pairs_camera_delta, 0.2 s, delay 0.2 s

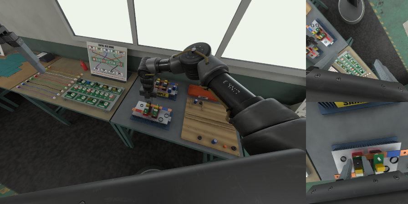R -28 -7 751, 0 61 79, 98 17 -13, 30. L -366 -76 273, 0 61 79, -94 28 -22, 110. Base. Camera 1531, 0 -61 -79

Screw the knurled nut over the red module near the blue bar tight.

R: position x=-3 y=+0 z=+0 rotation rx=-0.1 ry=-18.8 rz=-24.4 grip=-13 | L: position x=+0 y=+0 z=+0 | base forward=+0 left=+0 turn_left=+0.0
